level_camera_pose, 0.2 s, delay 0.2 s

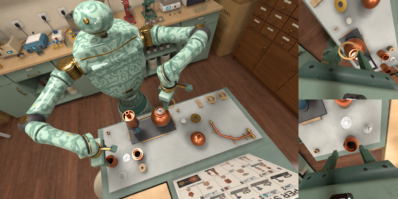R -305 684 133, -1 100 0, 27 0 -96, 66. L 25 582 363, 0 100 -1, -47 -1 -89, 59. Base. Camera 804, -11 83 55, 99 13 0
R424671283499600500527500404066 L506645341500600499453499411059 B500500500

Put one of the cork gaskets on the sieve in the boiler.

R423673280500600499528499404066 L495647335500600499453499412057
